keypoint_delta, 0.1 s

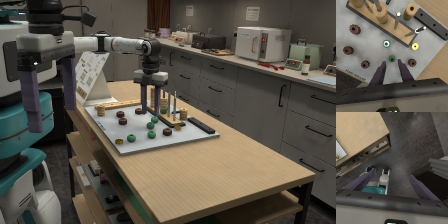R -231 219 607, 0 100 0, -18 0 -98, 128. L -60 407 1182, 0 100 0, 92 0 -38, 43. Base. Camera 493, 1 32 95, 100 -3 0

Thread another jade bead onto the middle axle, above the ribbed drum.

R500500500 L500505501501500499501500499 B500500500
